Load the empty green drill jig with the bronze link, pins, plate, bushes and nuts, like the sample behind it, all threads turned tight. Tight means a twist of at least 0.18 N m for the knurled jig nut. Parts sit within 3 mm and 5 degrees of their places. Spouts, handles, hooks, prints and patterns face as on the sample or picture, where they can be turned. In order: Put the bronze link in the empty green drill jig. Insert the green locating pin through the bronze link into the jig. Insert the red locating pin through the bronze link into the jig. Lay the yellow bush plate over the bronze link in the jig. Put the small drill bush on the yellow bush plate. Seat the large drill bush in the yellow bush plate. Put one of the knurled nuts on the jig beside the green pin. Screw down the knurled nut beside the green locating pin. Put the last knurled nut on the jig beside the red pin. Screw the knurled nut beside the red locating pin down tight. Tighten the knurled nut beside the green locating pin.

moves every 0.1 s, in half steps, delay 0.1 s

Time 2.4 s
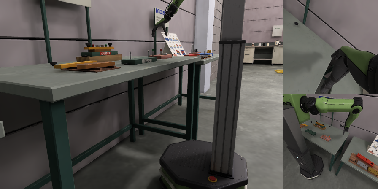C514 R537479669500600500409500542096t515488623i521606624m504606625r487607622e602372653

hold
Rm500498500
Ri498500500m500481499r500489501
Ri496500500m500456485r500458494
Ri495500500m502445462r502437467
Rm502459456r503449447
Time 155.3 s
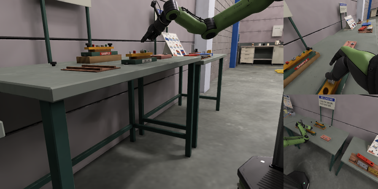C514 R501492518429570512516500599016t515525624i515568625m506544574r490540566e590479527

R499500502 B499500508
hold
R499500502
hold
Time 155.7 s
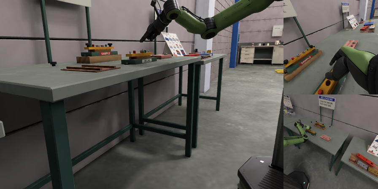C514 R500492516429570511515500599016t515525624i515568625m506544574r490540566e589479526

R502498501500500500500
hold
hold
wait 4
R501508502
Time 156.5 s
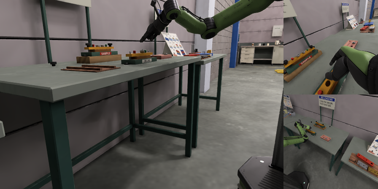C514 R500492516429570511515500599016t515525624i515568625m506544574r490540566e589479526

R505518505499502502500
R508532508501502504500
R508542508501500504500
R504544507499498502500
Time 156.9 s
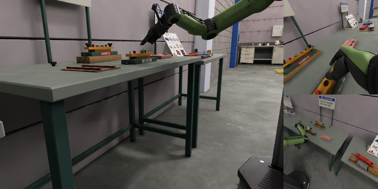C514 R501497518428568512516500599016t515525624i515568625m506544574r490540566e590480527

R501538502
R502528501500496500500
R502520501
R500510500
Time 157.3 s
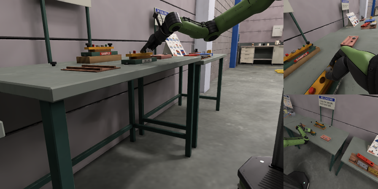C514 R502504518427568510514500599016t515525624i515568625m506544574r490540566e593482529

hold
Ri499502501
Ri499503501
hold
Ri499503500
hold
Ri499504500
Rt500505500i499498500
Ri499496500
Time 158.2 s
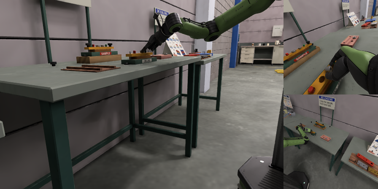C514 R502505518427568510513500599016t515525624i516567625m506544574r490540566e594482529

Rt500505500i500496500
Rt500505500i500495500
Rt500501500i500499500
Rt501506498i501494498m500500499r500500499
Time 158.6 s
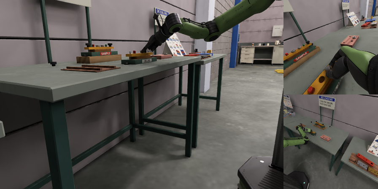C514 R502505518427568510514500599009t515529625i515564626m506544574r490540566e594482529

Rt501511497i502489497m500500497r500500497
Rt501507498i501494498
Rm500500497r500500497
Rm500500497r500500497
Rm500500497
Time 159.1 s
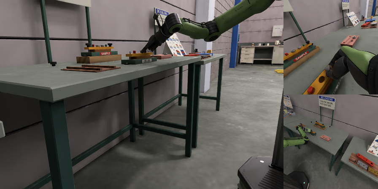C514 R502505518427568510514500599008t515530624i516563625m506544571r490540563e594482529

Rm500500497r500500497
hold
Rm500500497r500501498
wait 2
R501500498500500500500t500505499m500501499r500501499
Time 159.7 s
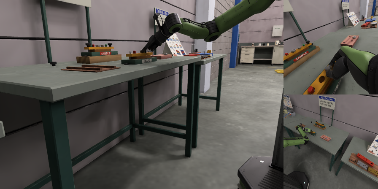C514 R502505518427568510514500599008t515530624i516563625m506544566r490541558e594482529

hold
hold
R499486498t501507498i501493498m500500499r500501499
R499474498500502500500
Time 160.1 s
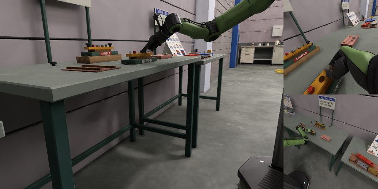C514 R502505518427568510514500599009t515530624i516563625m506545565r490542558e594482529

R497468497503500497500t501508498i501492498m500500498r500501499
R497468495505496489500i500495499
R493474494509490482500t500504499i500497499r500500499
R490484491513482477500t500505499i501495499
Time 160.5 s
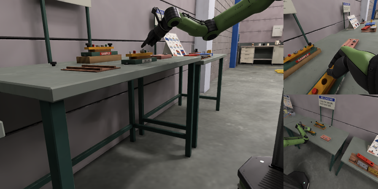C514 R501498517432573511511495599000t516538622i516555623m506545563r490543556e591480527

R491492493513480477500t499498502i500503502m500499512r500497510
Ri499504503
R501500498t499499502i499502502
R501500498t499502501i499498501
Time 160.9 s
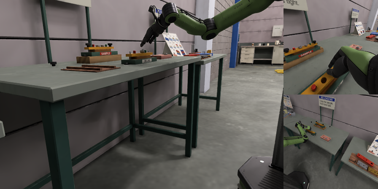C514 R500498516440579510501489599000t516537624i516558625m506543573r490540565e589480525

R500500500500500500500t499504500i500495500
Rt500501500i500498500
Rt500488500i499511499
Rt500486500i499514500
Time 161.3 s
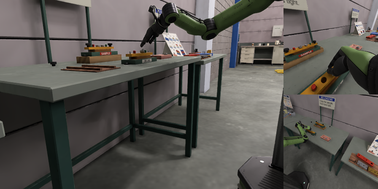C514 R500498516440579510501489599000t515539624i516554626m506544575r490540566e589480525

Ri499512500
hold
hold
hold
hold
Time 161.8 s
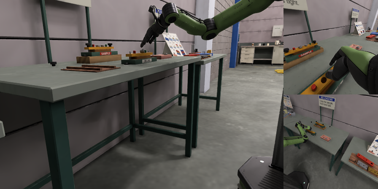C514 R500498516440579510501489599015t515526624i515568626m506544575r490540566e589480525

hold
R504500501496508505500
R507502506490518512500
R509508507487522515500
R509516507488522513500
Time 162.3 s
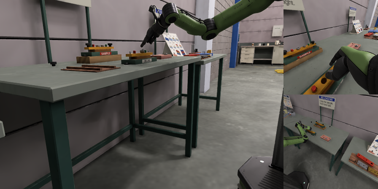C514 R501498517437577511508492599015t515526624i515568626m506544575r490540566e590480525

R507524504491514510500
R503528503
R499526502500498500500
R500522500
